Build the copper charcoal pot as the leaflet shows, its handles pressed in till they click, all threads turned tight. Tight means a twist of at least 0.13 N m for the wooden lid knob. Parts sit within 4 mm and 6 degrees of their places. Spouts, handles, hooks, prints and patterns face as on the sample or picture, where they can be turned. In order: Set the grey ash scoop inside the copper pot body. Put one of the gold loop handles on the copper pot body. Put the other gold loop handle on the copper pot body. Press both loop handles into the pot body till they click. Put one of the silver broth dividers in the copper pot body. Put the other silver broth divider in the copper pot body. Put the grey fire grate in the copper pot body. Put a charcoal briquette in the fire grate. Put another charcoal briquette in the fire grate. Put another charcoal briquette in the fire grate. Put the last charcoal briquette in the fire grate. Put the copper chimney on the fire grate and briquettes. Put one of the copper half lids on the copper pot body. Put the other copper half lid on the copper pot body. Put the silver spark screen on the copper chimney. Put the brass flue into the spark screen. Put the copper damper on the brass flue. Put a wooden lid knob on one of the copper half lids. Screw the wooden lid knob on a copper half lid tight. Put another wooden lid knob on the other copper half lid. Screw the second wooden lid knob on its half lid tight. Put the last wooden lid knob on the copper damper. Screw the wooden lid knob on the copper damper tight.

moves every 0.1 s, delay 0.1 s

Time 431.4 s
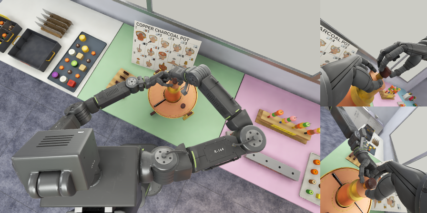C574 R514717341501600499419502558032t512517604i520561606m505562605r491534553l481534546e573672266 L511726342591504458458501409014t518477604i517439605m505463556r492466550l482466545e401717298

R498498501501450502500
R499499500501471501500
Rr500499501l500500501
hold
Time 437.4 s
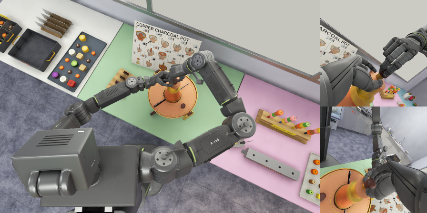C574 R514717341500600500400500498023t512520604i520556605m506555606r492534556l482533550e568675278 L511726342590504458458501409013t518477604i517440605m505463556r492466550l482466545e401717298

R500501500500513500500t501505499i499499499m500498498r500500499l500500499 Lt495501500i497502500m500500501r499500501l500500501
R500501500500533500500t501511498i499496498m500496497r500500498l500500498 Lt494502500m500500502
R500501500500553500500t501511498i499495498m499495498r500500497l501500498 Lt494502500i496501499m500500503r500500502l500501502
R500500499500564500500t501508498i500496499l501500498 Lt494502500r500500502
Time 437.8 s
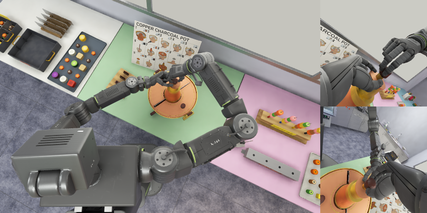C574 R514717342500600500401500511021t512522604i520556605m506554605r492534555l482533549e569674275 L511726342590504458458501409014t518478604i517440606m505463557r491466550l482466546e401717298

R499499499501568500500t501509498r500500498l501500498 Lm500500502r500500502l500501502
R499499499501569501500t501510498i499495499m500495499r500500498 Lt495503500
R498499500501569501500i499494499m500495498r500500498l500500498 Lt495501500i497502500
R498499500501569501500t502511498i499493499m500493498r500500498l500500498 Lt495500500i497504500
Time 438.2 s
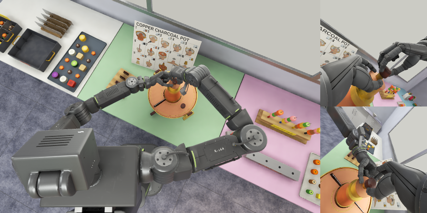C574 R514717341501600499442502581019t512523604i520556605m505553605r492533552l483533547e573670264 L511726342590504458458501409014t518478604i516440605m505463559r492466553l482467548e401717298

R498499501502561500500t502511497r500500498 Lt495498500i497505499m500500499r500500499l501499499
R498499501502548500500t503512497r500500498l500500498 Lt495499500i497503499m500500498r500500498l501499498
R499499501502534500500e493505519 Lt495500500i497502499
R499499500501526500500 Lt495501500i497501499
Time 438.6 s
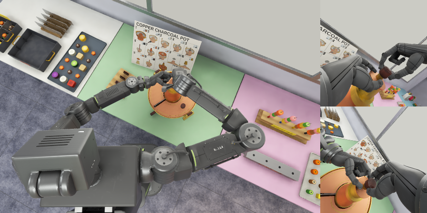C574 R514717341500600499498501600019t511522604i520554605m505553605r492533550l482533545e572673268 L511726342591504458458501409013t518478604i516441605m505463559r492466552l482466547e401717298

R498499501500522500500m500495498r500501499l500501499e494493519 Lt495502500m500500501r500500501l500501501
R497500501500521500500e493477523 Li497501500
R497499501500520499500e493463525 Lm500500502
R499499501500515499500e493466518 Lt495499500i497504500m500500501e502500497
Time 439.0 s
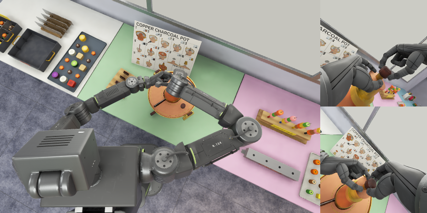C574 R514717341499600500526500597019t510522604i520554605m505553605r492534548l482534543e570671274 L511726342591504458458501409014t518478604i516440605m505463558r492466552l482467547e401717298

Rt506513497r499501499l500501499 Li497503499m500500499r500500499l500499499
Lt495500500i497502499
Lt495501500i497501499m500500499
Lt495502500m500500501r500500501l501500501
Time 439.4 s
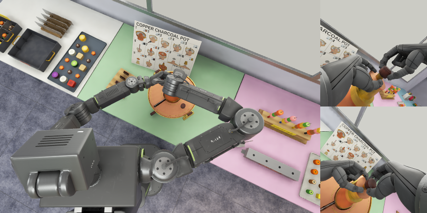C574 R514717341499600501538500593019t511522604i520554605m505553605r491535547l482535543e569663278 L511726342591504458458501409013t518477604i516440605m505463558r492466551l482466547e401717298

Lt495503500
R498500500499505500500e495486509 Lt495502500e500502499
R497500500499514500500e487464520 Lt495499500i497504499e499500502
R498499501499523500500e477446529 Lt495498500i497505499m500500499r500500499l500500499
